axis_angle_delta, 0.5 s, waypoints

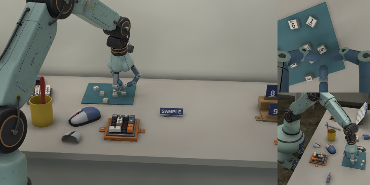R 534 -244 839, 15 -6 -99, -73 -68 -6, 24, tips 0 -20 133, 18 10 132, -18 10 133. Base. Camera -994 -470 1592, 89 10 -45, 11 -99 0

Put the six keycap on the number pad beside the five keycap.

position: 0.9 0.1 -2.2; rotation: 0.30 0.53 -0.79 15.5; gripper: 2.4; thumb: 0.0 0.0 0.0; index: 0.0 0.0 0.0; middle: 0.0 0.0 0.0
base: 0.0 0.0 0.0
